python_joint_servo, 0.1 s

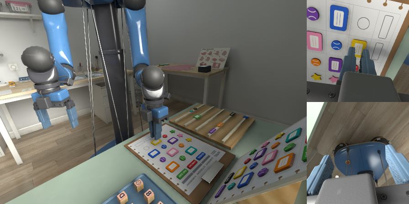R joints -24 19 94 0 -114 24, 500 -27 116, 0 0 -100, 0 -100 0, 94. L joints 14 7 97 0 -104 -58, 468 310 40, 1 0 -100, -71 -71 -1, 12. Torso joints 653. Base. Camera 936 339 362, -93 -6 -37, -5 100 -5
right.servo_j([-0.422, 0.335, 1.647, 0.000, -1.983, 0.422])
right.gripper.move(0.094)
left.servo_j([0.236, 0.121, 1.697, -0.002, -1.811, -1.021])
left.gripper.move(0.012)
torso.move(0.653)
base.move(0.000, 0.000, 0.000)

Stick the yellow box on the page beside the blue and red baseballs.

right.servo_j([-0.423, 0.335, 1.650, -0.001, -1.984, 0.423])
left.servo_j([0.279, 0.093, 1.786, -0.002, -1.874, -1.063])
left.gripper.move(0.030)
